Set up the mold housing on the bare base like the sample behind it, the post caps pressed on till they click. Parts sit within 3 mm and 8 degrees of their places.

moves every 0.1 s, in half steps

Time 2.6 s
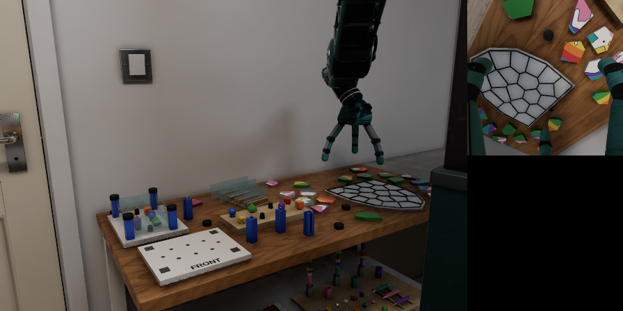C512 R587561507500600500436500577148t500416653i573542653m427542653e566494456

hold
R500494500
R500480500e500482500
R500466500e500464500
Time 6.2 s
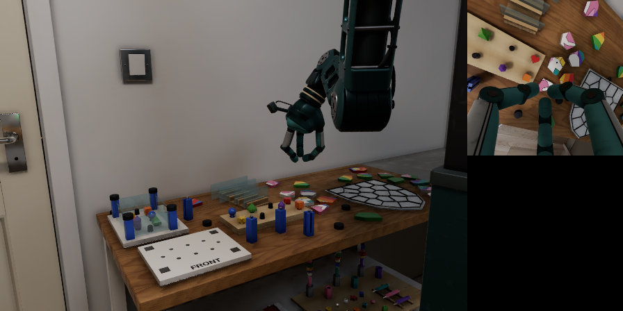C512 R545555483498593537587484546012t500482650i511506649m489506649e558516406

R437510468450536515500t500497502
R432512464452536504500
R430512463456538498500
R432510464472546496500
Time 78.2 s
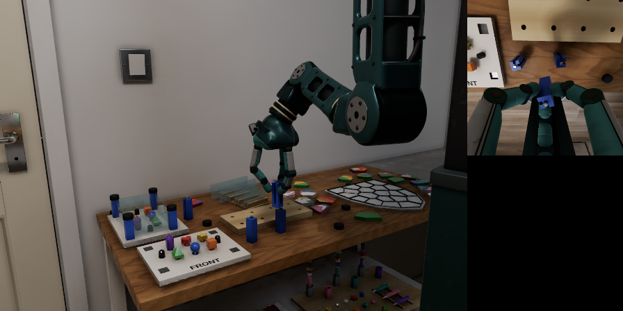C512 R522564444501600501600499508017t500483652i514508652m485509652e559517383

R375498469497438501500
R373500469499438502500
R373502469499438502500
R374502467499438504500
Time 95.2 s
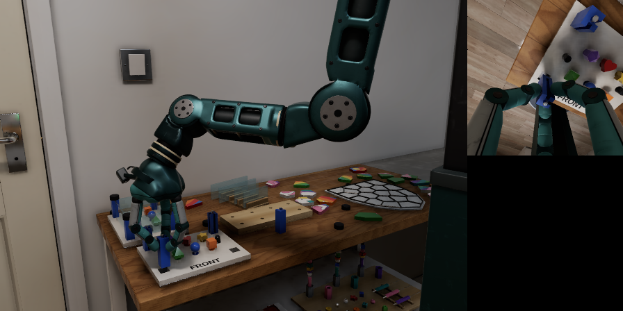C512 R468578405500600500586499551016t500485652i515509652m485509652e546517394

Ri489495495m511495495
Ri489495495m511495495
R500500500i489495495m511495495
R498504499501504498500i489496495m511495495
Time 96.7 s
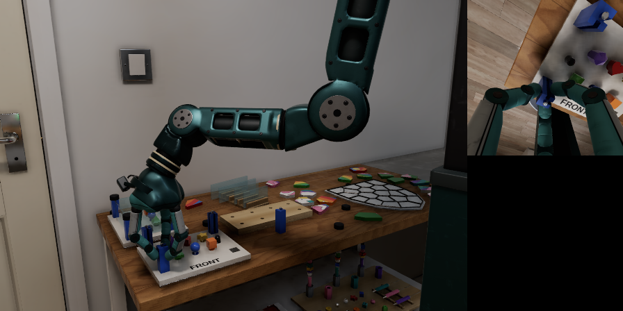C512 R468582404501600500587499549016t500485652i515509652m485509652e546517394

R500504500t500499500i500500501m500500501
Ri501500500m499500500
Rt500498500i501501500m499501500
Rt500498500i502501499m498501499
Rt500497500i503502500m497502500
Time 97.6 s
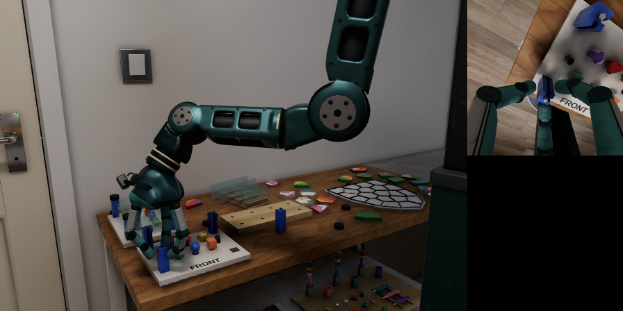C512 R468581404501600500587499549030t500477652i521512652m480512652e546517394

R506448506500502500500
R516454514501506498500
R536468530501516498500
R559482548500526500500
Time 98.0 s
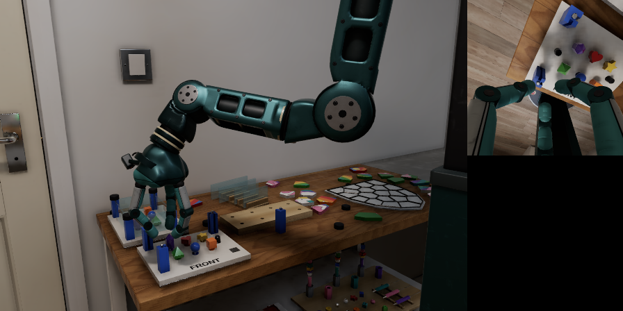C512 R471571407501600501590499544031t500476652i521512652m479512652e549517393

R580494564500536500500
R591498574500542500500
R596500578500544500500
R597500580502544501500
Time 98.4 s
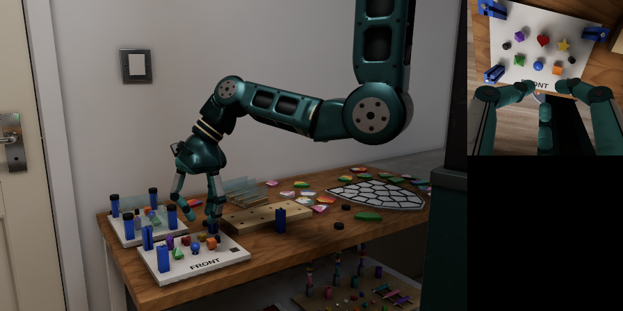C512 R489570422500600499598500518031t500476652i521512652m479512652e560517388

R595502580503544499500
R595502580503546499500
R597502580501546498500
R597500580501544498500
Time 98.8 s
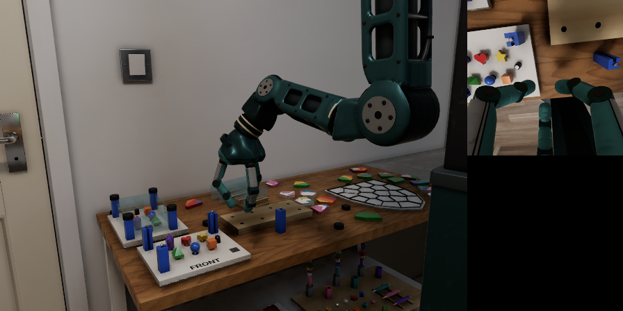C512 R506570436500600500599500490031t500476652i521512652m479512652e563517381

R592502576501542498500
R583506571503540499500
R566516555503530499500
R543528536501518498500
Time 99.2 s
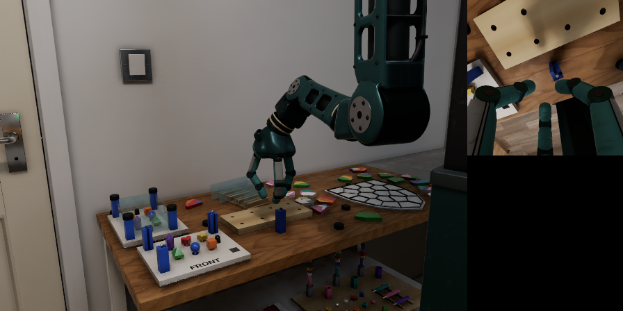C512 R524571451499600500592501461031t500476652i521512652m479512652e559517381

R521526518
R506514508
hold
hold
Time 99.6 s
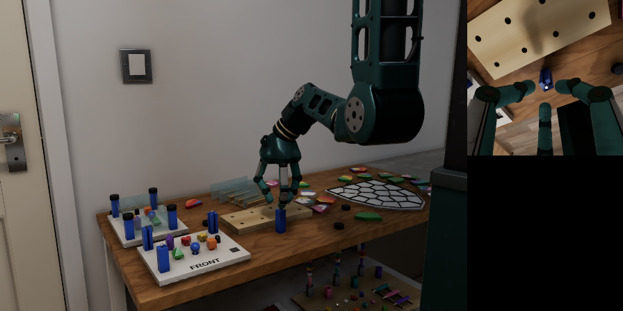C512 R528575454500600500590500457031t500476652i521512652m479512652e559517382

R500504500
R500526500
R500550500
R500548500502500501500
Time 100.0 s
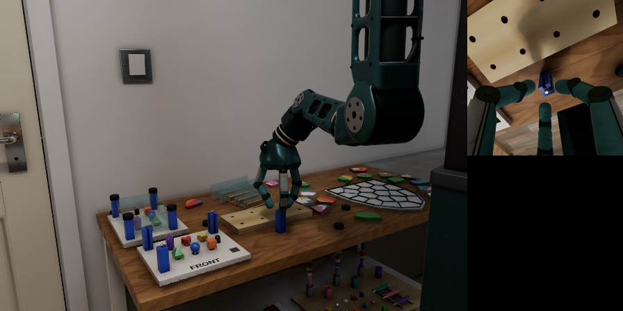C512 R528578454500600500590500457031t500476652i521512652m479512652e559517383

R500530500
hold
R500504500
hold
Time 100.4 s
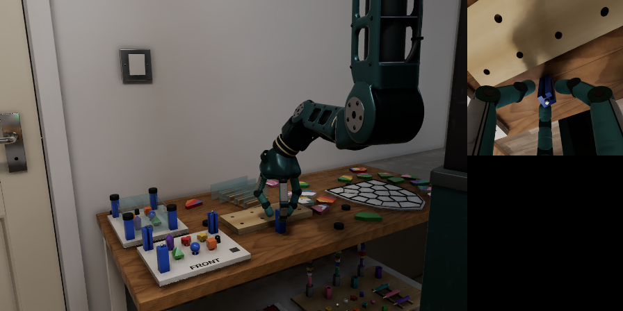C512 R528584454500600501590500457031t500476652i521512652m479512652e559517383

hold
Rt500502500i499499500m502499500
Rt500504500i497498500m504498500
hold
Rt500504500i497498500m504498500
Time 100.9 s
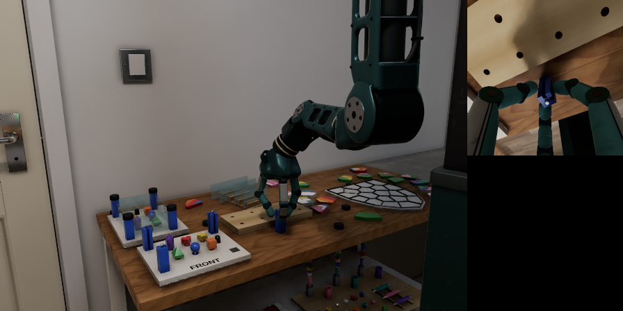C512 R528584454500600501590500457025t500479652i519511652m482510652e559517383

Rt500504500i497498500m504498500
Rt500504500i497498500m504498500
Rt500504500i496498500m504498500
Rt500501499i498499499m502499499
Rt500504498i495497497m506496497
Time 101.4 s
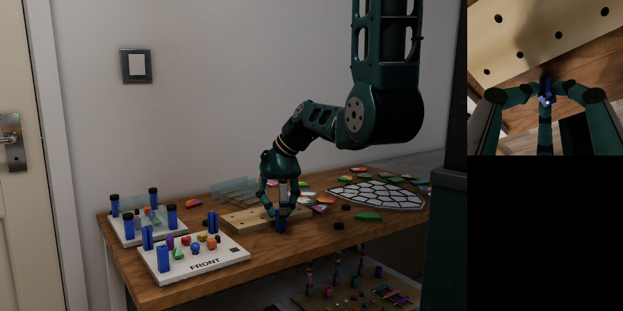C512 R528584454500600501590500457019t500483653i516509653m485509653e559517383

R500500500t500507496i491495495m510494494
Rt500508496i490494495m511494494
R500496500t500506497i492496496m509495495
R500492500
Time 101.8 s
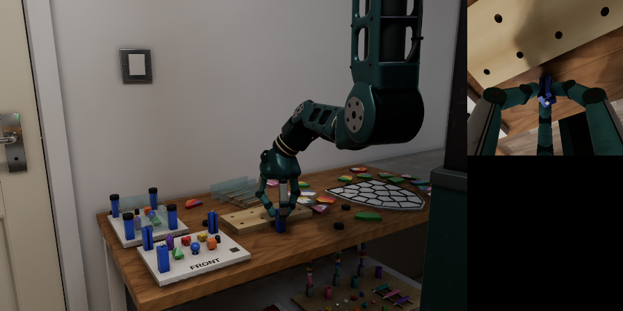C512 R528584454500600501590500457017t500483652i515509652m486508652e559517383

R500488500
R500484500t500505498i494497497m507496496
R497478497500492500500
R491472490500480500500m507496497
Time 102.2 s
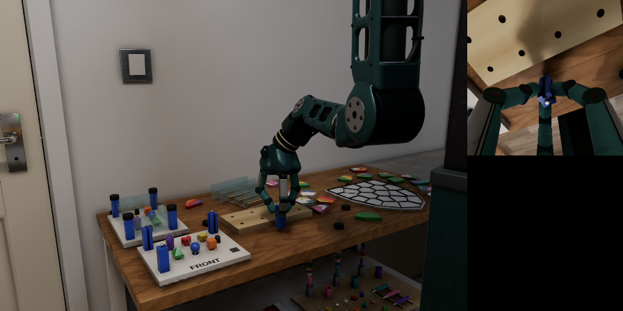C512 R528581454500600501591500459018t500483652i516509652m485508652e559517382

R478472478500462500500
R468478464500444500500
R458488451498430499500
R451496445498422499500t500506498i493496497m508495496
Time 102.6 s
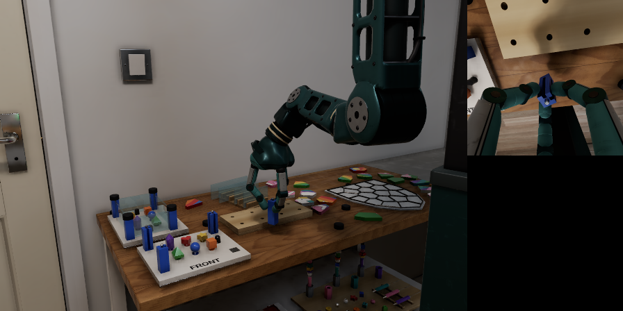C512 R522576447500600501600500494018t500483652i515509652m485509652e559517383

R448500444498418499500t500507497i492495496m509494495
R448500442498418499500t500508497i491495496m510494495
R448500442497418501500m510494495
R449500444497420501500m510494495
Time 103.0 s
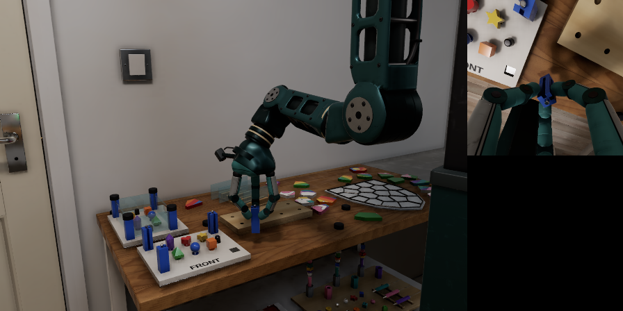C512 R512576435501600501587499550017t500483652i515509652m485508652e559517386

R453502448497424501500m510493495
R457502453499432502500
R468510464499452502500
R479514476498470499500t500506497i493496497m508494496
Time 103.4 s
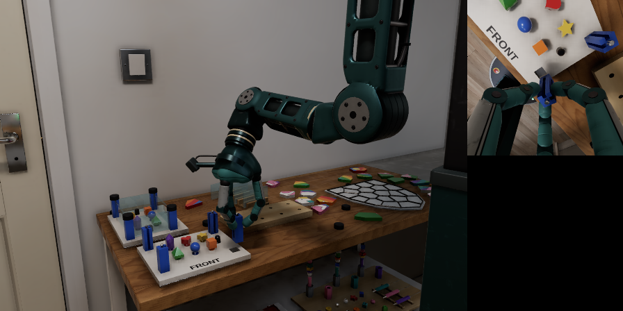C512 R503577426500600501557499582017t500483652i515509652m485508652e556517391

R489512488498486499500t500505498i495496498m507495497
Rm507495497
Ri494496497m507495496
Ri494496497m507495496
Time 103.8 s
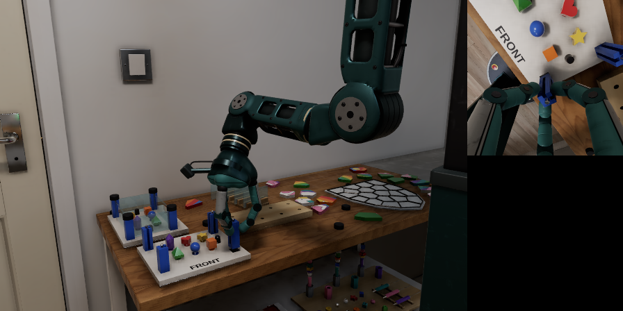C512 R502579424500600500549500587018t500483652i516509652m485508652e555517392

R500500500
R503504499
R503508499499502502500
R502510501
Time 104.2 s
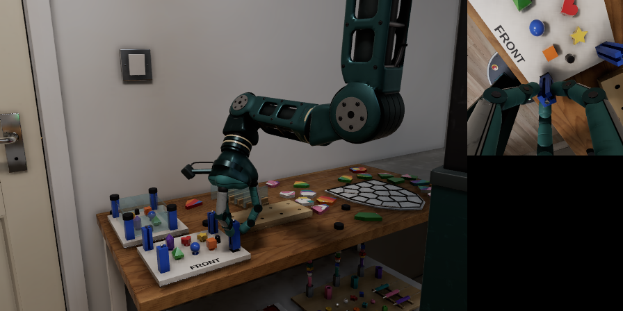C512 R502579424500600500549500587018t500483652i516509652m485508652e556517391

R500512500
R500512500
R500512500
R500508500
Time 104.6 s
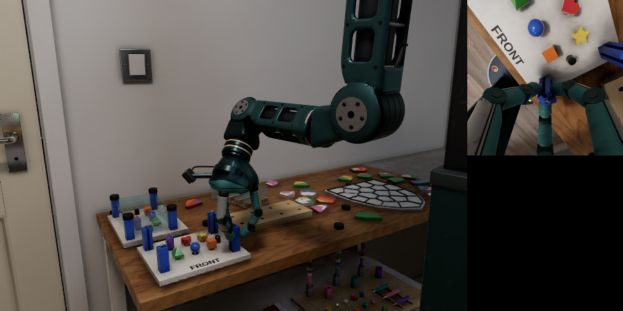C512 R502582424499600500550501587018t500483652i516509652m485508652e556517391

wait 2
Ri495496497m506495496
R500502500t500502499i497498499m503498499
R500504500t500499500i501500500m500500501
R500504500m499500500
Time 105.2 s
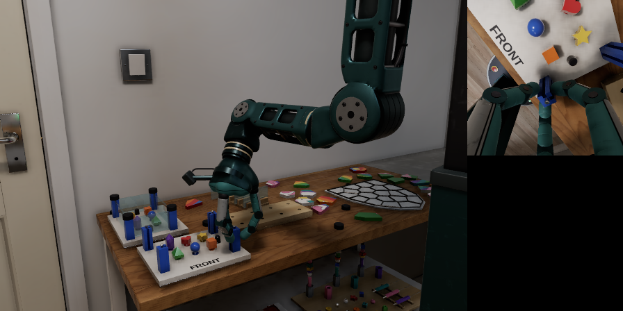C512 R502583424499600500550501587019t500482652i516509652m485509653e556517391

Rt500498500i502501500m499501500
R500500500t500498500i502501500m498501499
R500498500t500497500i503502500m497502500
R500492500t500496500i503502500m496503500
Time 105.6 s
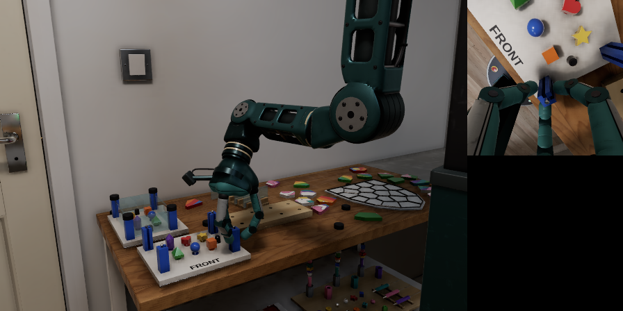C512 R502583424499600500550501587026t500479652i519511652m482510652e556517391

R500484500t500496500
R500466500
R501450503
R501448515500508500500
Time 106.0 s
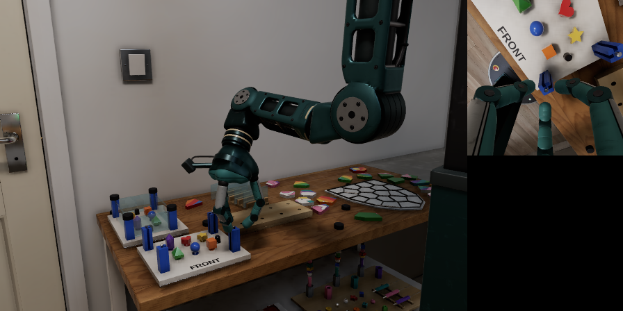C512 R502575424499600500550501587031t500476652i521512652m479512653e556517391

R503456533501518498500
R507472566499542497500
R508486598498564499500
R511498622500582500500
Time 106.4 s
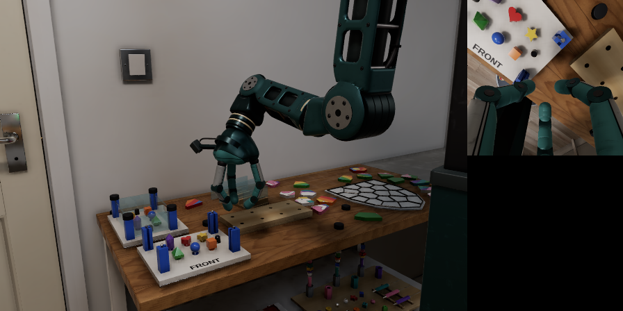C512 R503570440499600499576501565031t500476652i521512652m479512653e553517395

R513500634501590498500
R513500638501594498500
R513500638503594499500
R513500638503596499500
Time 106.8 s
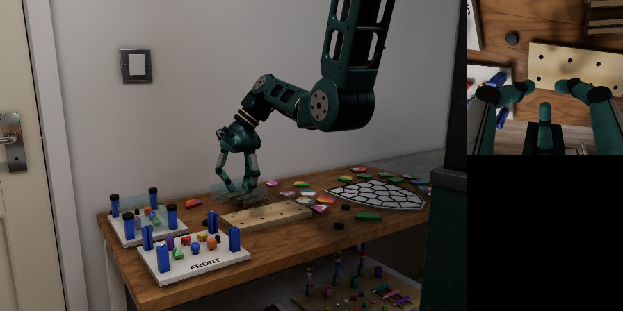C512 R506570468500600499600500504031t500476652i521512652m479512653e550516407

R513500638503596499500
R512500636503592499500
R511502627503586499500
R509510609504576499500
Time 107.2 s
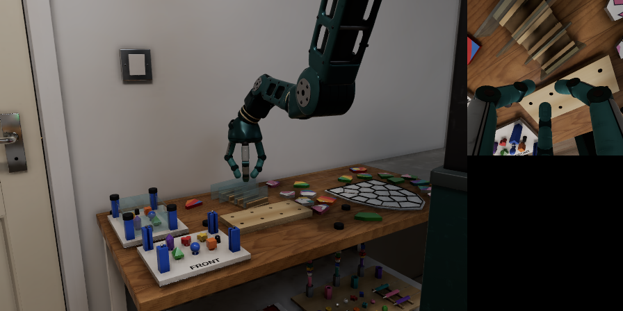C512 R509570494500600498583499444031t500476652i521512652m479512653e546511421

R507522589504562499500
R504534556503542499500
R502536530503522499500
R501526511503508499500
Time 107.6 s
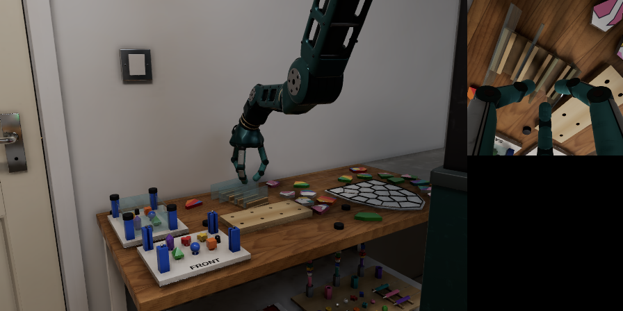C512 R510576505500600499565499424031t500476652i521512652m479512653e543506431

R499510504
R498502499
hold
hold
hold
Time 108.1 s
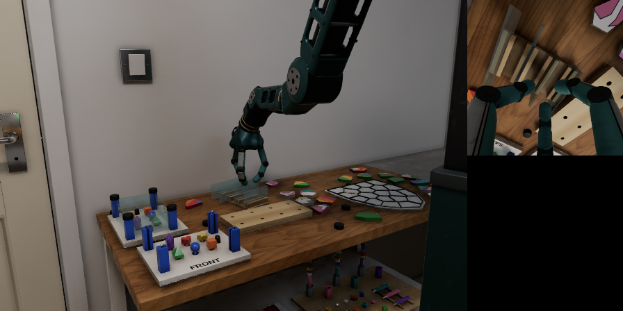C512 R509577505500600500565500424031t500476652i521512652m479512653e542506431

Rt500505500i496498500m504497500
hold
Rt500505500i496498500m505497500
Rt500504500i496498500m504498500
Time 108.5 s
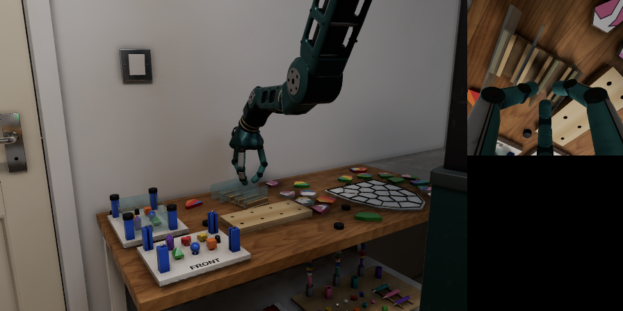C512 R509577505500600500565500424021t500481652i517510652m484509653e542506431

Rt500503499i497498499m504498498
Rt500502500i499499500m501499500
R500510500t500502499i498499499m503498499
R499528502t500505498i494497497m506496497
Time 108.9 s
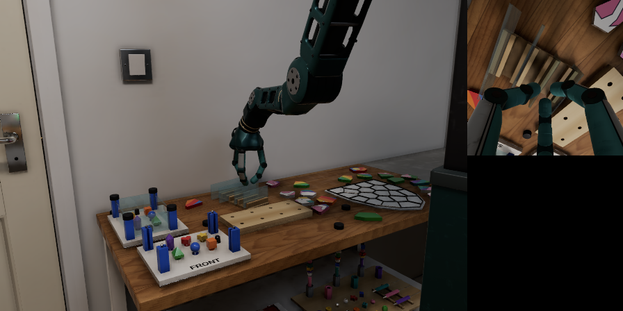C512 R509578505500600500565500424014t500484652i514508652m487507652e542506431

R499536502t500501500i499500500m501500500
R499530502t500502500i497498499m503498499
R500518500t500497502i502501502m496502502
Rt500498501
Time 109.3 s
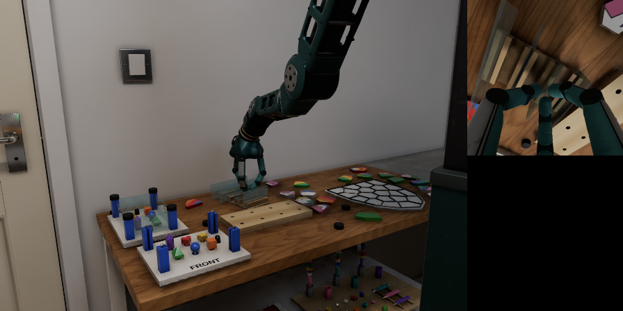C512 R509584506500600500565500424012t500485652i512507651m488507651e542504433

hold
hold
hold
hold
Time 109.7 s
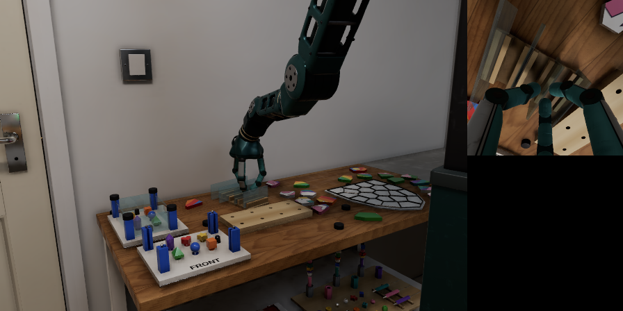C512 R509584505500600500565500424015t500484652i513508652m486508652e542504433

hold
hold
R500500500t500505500i496498500m504498500
hold
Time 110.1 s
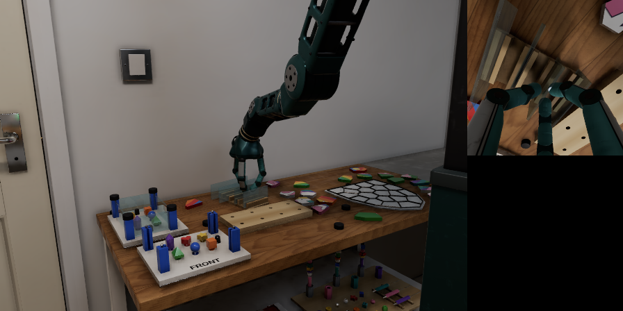C512 R509584505500600500565500424011t500487653i512507652m488507652e542504433

Rt500505500i496498500m504498500
Rt500503498i497498498m503498498
Rt500506496i492495495m508495495
Rt500510494i487493492m512493492
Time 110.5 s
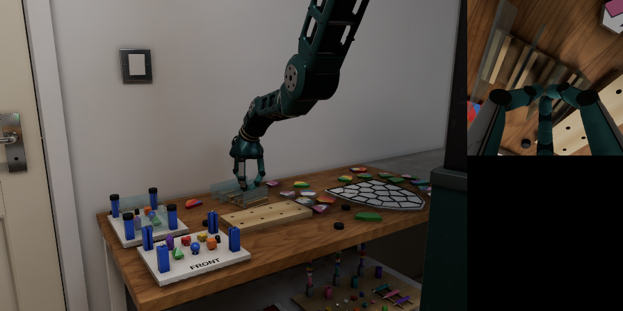C512 R509584505500600500565500424004t500488652i508505651m491505651e542504433

R500498500
R500494500t500511495i491495495m508495496
R500486500
R500476500m507495496
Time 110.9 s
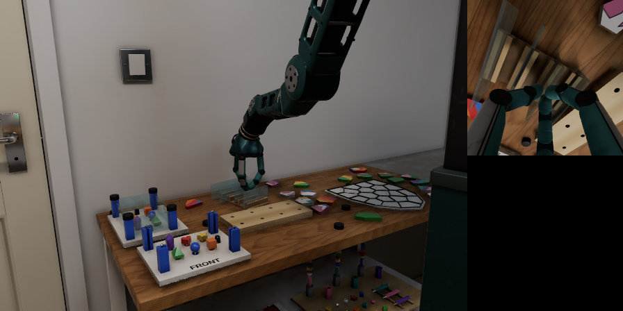C512 R509582506500600500565500424002t500488652i507504651m493504651e542505433

R499464496500496500500
R499456489500492500500
R495452471500482500500t500510495i490494494m509495494
R491454448499466502500
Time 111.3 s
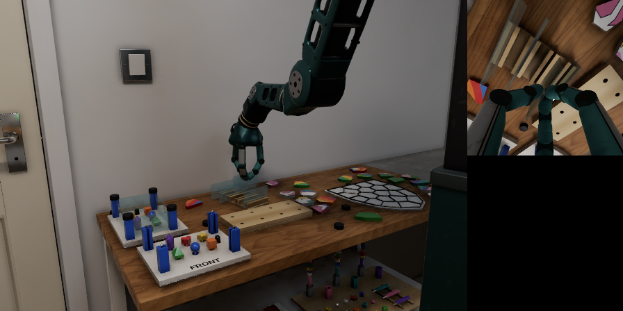C512 R509573502500600500572500430002t500488652i507504651m493504650e543507429

R483462420499450504500
R480470400499440504500
R478476387497436503500
R477478382497434503500
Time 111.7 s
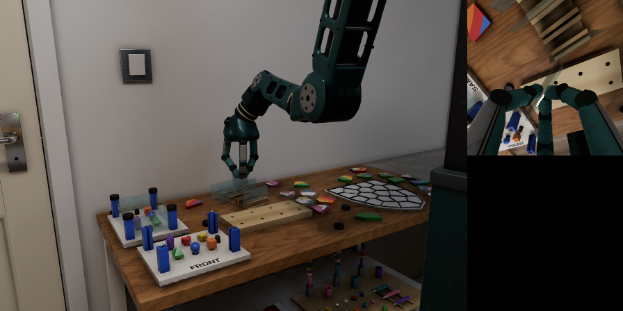C512 R505567481498600499594502466002t500488652i507504651m493504650e547513416

R476478381499434504500
R476480381499432504500
R476480381499432504500
R476480381499434504500
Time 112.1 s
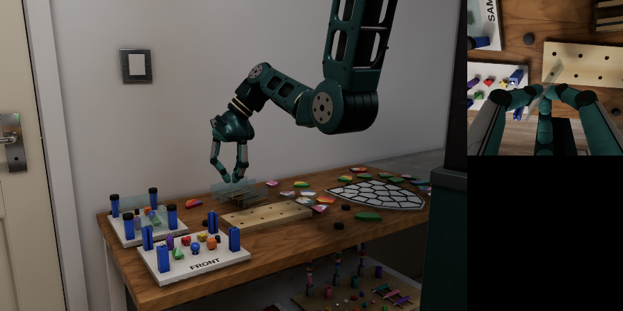C512 R500563460496600499600504507002t500488652i507504651m493504650e550516404

R478488387499436504500
R480502398499442504500
R485518423499454504500
R489532452499472504500
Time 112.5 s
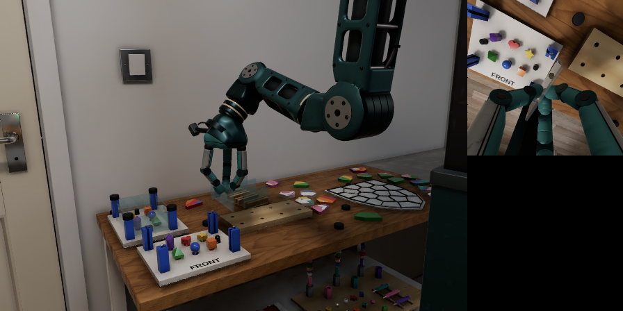C512 R496563438494600498588506548002t500488652i507504651m493504650e553517396

R495532479
R498518493497496501500
hold
R499500502500500500500
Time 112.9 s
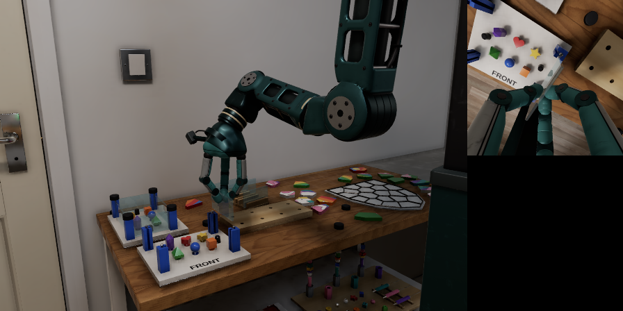C512 R496567436494600496586507551002t500488652i507504651m493504650e554517394

hold
hold
R500502500
R502506501
R502510501
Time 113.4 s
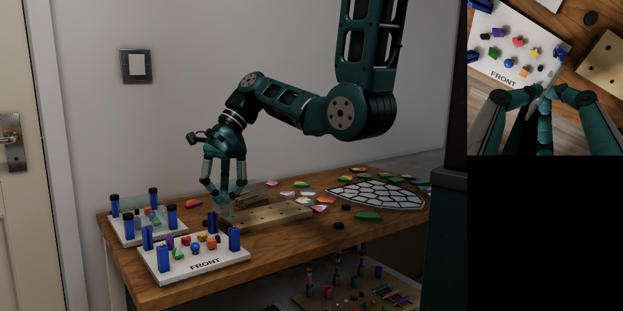C512 R496567436494600497586507551002t500488652i507504651m493504650e554517394

R503512499502502501500
R501512498
R501512498
R500512500
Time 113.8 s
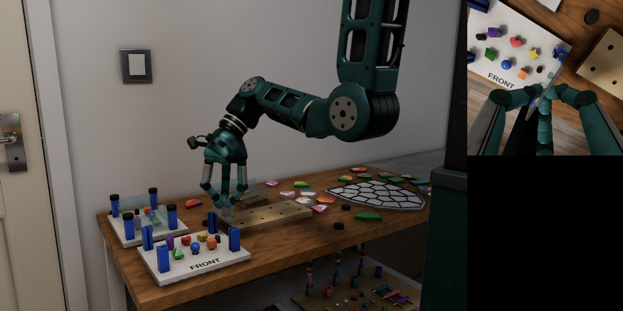C512 R496570436493600498586507550002t500488652i507504651m493504650e554517393

R500512500
hold
hold
hold
R500510500t500511494i491494494m508495495
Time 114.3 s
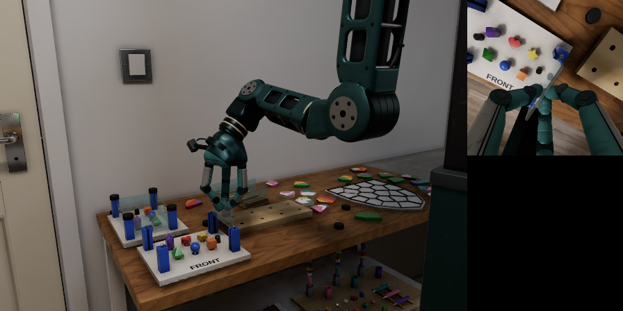C512 R496571436493600497586507550002t500488652i507504651m493504650e554517393

R500520500
R500528500500498500500
R498532499
R497534501
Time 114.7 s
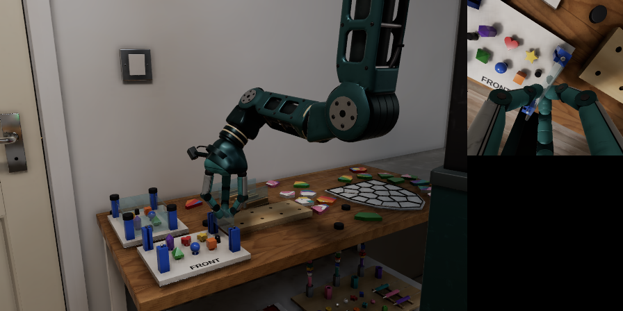C512 R496576436493600497586507551002t500488652i507504650m493504650e554517394

R500530500
R500522500
R500516500
hold
